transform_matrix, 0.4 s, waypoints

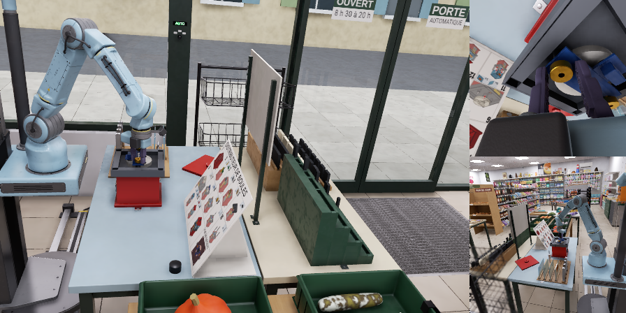R 426 -247 984, 1 0 -100, -77 64 -1, 31. Base. Camera 433 -1578 1625, 22 88 -42, 98 -20 9
matrix: -0.640 -0.768 0.008 0.426 -0.768 0.640 -0.005 -0.247 -0.001 -0.009 -1.000 0.984; gripper: 0.031
base: 0.000 0.000 0.000

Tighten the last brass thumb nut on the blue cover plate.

matrix: 0.223 -0.975 0.009 0.428 -0.975 -0.223 -0.002 -0.234 0.004 -0.008 -1.000 0.984
